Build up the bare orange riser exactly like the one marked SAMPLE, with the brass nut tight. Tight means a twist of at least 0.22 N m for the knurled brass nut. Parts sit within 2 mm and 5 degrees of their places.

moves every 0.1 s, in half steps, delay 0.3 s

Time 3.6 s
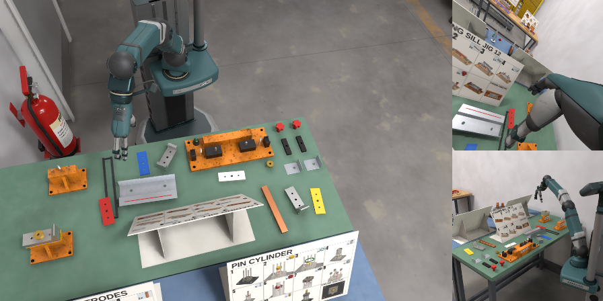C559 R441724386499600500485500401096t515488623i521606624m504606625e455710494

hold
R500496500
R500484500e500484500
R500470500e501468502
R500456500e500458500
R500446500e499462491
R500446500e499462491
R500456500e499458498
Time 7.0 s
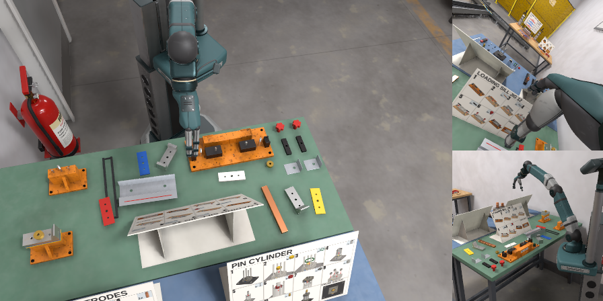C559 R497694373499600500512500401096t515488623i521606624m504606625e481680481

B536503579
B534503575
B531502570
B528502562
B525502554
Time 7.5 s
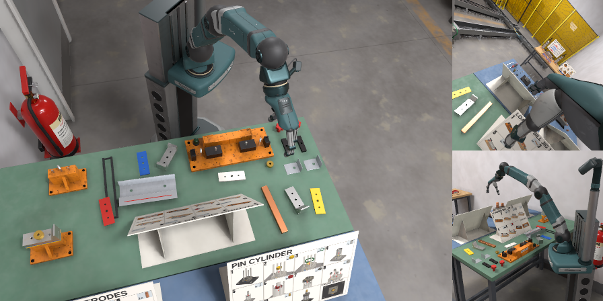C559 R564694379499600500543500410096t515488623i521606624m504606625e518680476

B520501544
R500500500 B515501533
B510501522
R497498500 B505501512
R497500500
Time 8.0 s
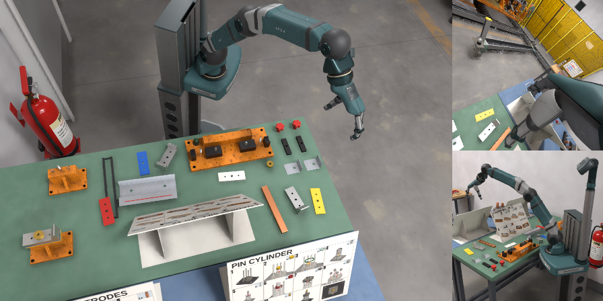C559 R602694392499600500559500419096t515488623i521606624m504606625e535680478

hold
hold
hold
hold
hold
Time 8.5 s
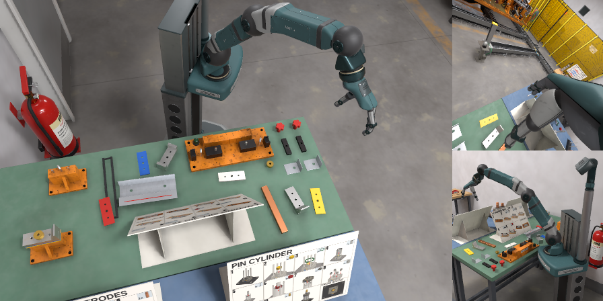C559 R608694395499600500562500422096t515488623i521606624m504606625e539680479

B500500500
Ri499500500m500496500
Ri497500500m500476497
Ri496500500m501449480
Ri495500500m502445456
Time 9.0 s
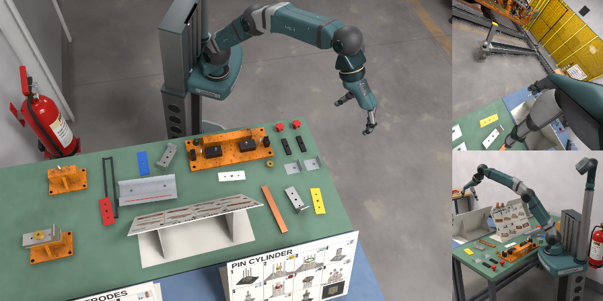C559 R609694395499600500562500422096t515488623i521606624m504606625e539680479

Rm502466457
Rm501488474
Rm500497492
Rm500499495
hold
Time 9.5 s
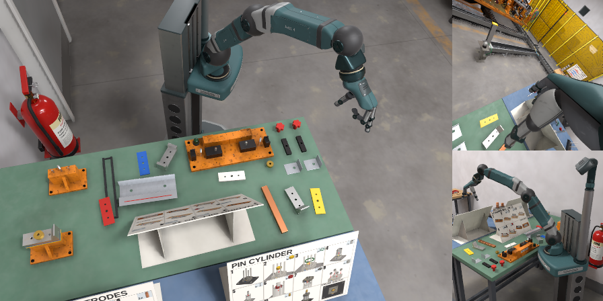C559 R609694395499600500562500422072t515488623i515605624m506545582e539680479

hold
Rm500500499
R502514496500502500500t500510501i500485501
R507546485502504499500t500512501i500483498
R514576475503508498500t500513500i500485495
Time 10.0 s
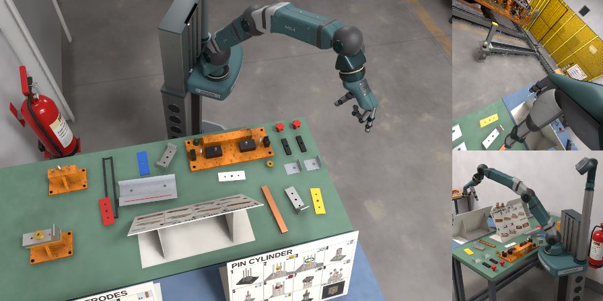C559 R609694395499600500562500422072t515488623i515605624m506543575e539680479

R517598468504510495500t500510497i500487484
R517608466503512493500t500511490i500495492
R516612464500512490500t500512484i500497492
R515612462498514487500t501510492i500499500
R512614465497514485500t500508502i502489494m500500497
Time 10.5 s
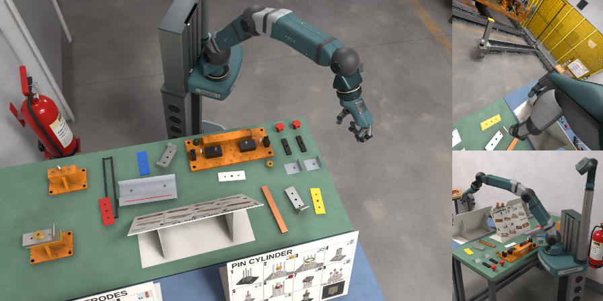C559 R612710390502600502558501418042t515505623i515581614m506543575e539680479

R508614467496514483500t500499500i501498497m500500499
R505616472494516482500t499501497i500499500
R500618476493516480500t500498494i499505500m500500501
R494618482491516477500t500499496m500500501
R487620489490518475500t500499497
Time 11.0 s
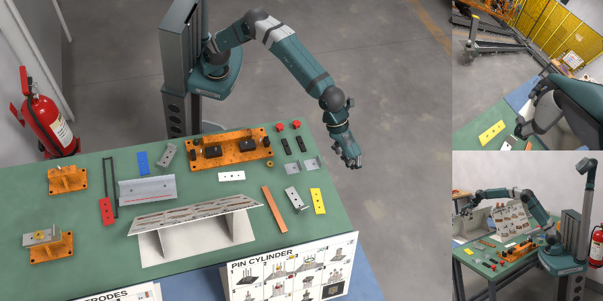C559 R615739381514599500547493412028t516516614i516575608m506543573e539682477

R480618497490518473500
R476618505490518473500
R477618509491514477500
R480612510493510483500
R489604505
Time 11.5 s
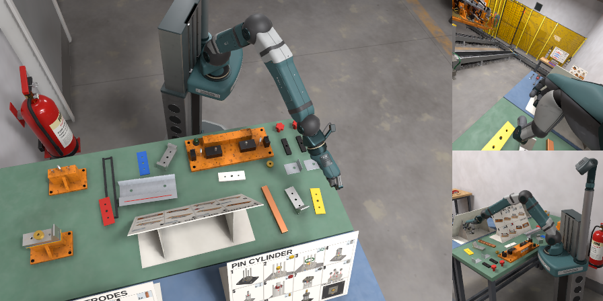C559 R613773378536593488528477407031t516515608i516579608m506543574e541685472

R494594502499502496500
R498586501
R500564500
R500532500
hold
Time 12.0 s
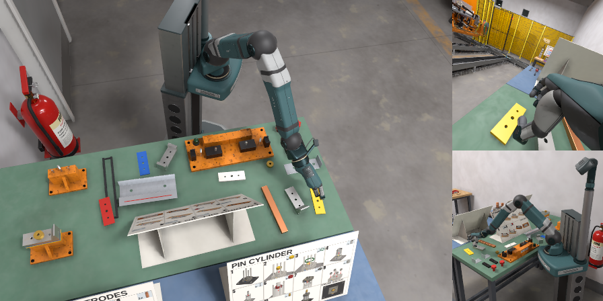C559 R611797379543589484521473406031t516515608i516579608m506543574e545693464

hold
R499500498
R497510500500500500500
R492528499
R493540500
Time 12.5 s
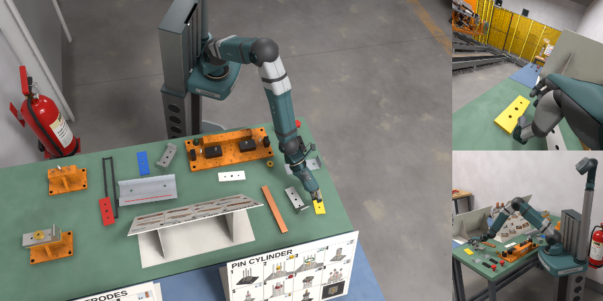C559 R611803379543589484521473406031t516515608i516579608m506543574e547698461

R503540500
R517526503500498500500
R530512508500494500500
R540504511500494500500
R546504509500492500500
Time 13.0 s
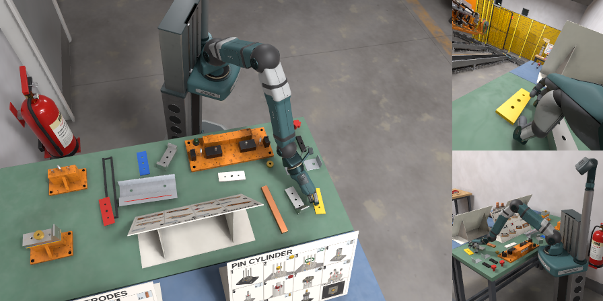C559 R611811379543589484521473406031t516516607i516579608m506543574e549703458

R547502504500494500500t501499501
R546502499500494500500
R545502495499494498500t501498501
R543504489
R542504483500496500500
